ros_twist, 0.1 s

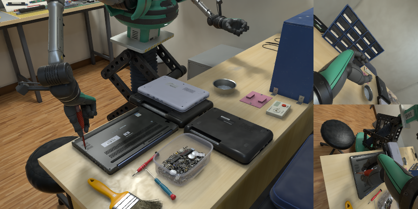R 205 -648 97, 21 -9 -97, -50 85 -18, 10, tips 15 32 124, 24 58 125, 6 56 125, -10 43 56, -22 42 51. L 363 211 207, 37 -93 -2, -93 -36 -3, 42, tips 15 -18 124, 23 -75 126, 6 -75 125, -10 -40 66, -21 -39 60. Base. Camera 765 -1092 584, -47 72 -51, 84 54 -2

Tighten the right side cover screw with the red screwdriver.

right_twist: {linear: {x: 0.000, y: 0.000, z: 0.000}, angular: {x: -0.03, y: -0.01, z: 2.04}}
right_gripper: {position: 0.001}
right_thumb: {thumb_x: 0.000, thumb_y: 0.000, thumb_z: 0.000}
right_index: {index_x: 0.000, index_y: 0.000, index_z: 0.000}
right_middle: {middle_x: 0.000, middle_y: 0.000, middle_z: 0.000}
right_ring: {ring_x: 0.000, ring_y: 0.000, ring_z: 0.000}
right_little: {little_x: 0.000, little_y: 0.000, little_z: 0.000}
left_twist: {linear: {x: 0.000, y: 0.000, z: 0.000}, angular: {x: 0.00, y: 0.00, z: 0.00}}
left_gripper: {position: 0.042}
left_thumb: {thumb_x: 0.000, thumb_y: 0.000, thumb_z: 0.000}
left_index: {index_x: 0.000, index_y: 0.000, index_z: 0.000}
left_middle: {middle_x: 0.000, middle_y: 0.000, middle_z: 0.000}
left_ring: {ring_x: 0.000, ring_y: 0.000, ring_z: 0.000}
left_little: {little_x: 0.000, little_y: 0.000, little_z: 0.000}
cmd_vel: {linear: {x: 0.000, y: 0.000}, angular: {z: 0.00}}
